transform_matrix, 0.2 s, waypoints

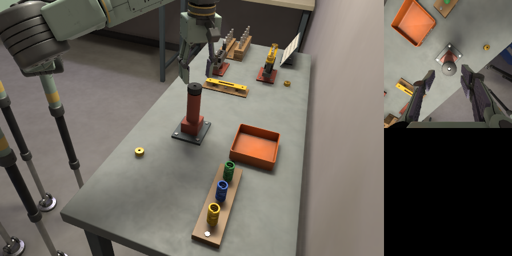R 687 -1 1047, 0 0 -100, -83 -56 0, 58. Base. Camera 799 -657 1394, -13 77 -63, 98 21 5
matrix: 0.562 -0.827 -0.003 0.687 -0.827 -0.562 0.003 -0.001 -0.004 0.001 -1.000 1.047; gripper: 0.058
base: 0.000 0.000 0.000

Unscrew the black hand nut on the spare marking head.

matrix: 0.566 -0.824 -0.002 0.687 -0.824 -0.566 0.002 -0.004 -0.003 0.000 -1.000 1.037
